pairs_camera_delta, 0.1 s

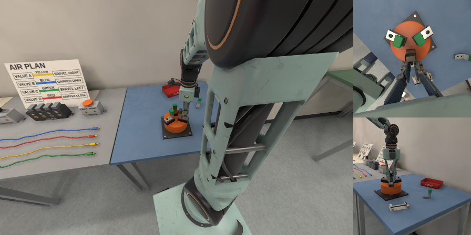R 48 -16 620, 0 68 74, 20 -72 66, 14. Base. Camera 1390, 0 -68 -74

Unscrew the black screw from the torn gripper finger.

position x=+0 y=+0 z=+0 rotation rx=+0.3 ry=+18.4 rz=+20.1 grip=+9
